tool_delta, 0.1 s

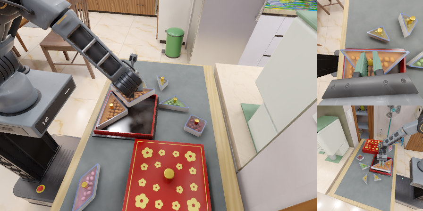R -92 486 532, -7 72 69, 100 0 10, 16. Camera 599, 4 75 66, 100 -5 0

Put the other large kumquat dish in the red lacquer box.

R497501504500501499484
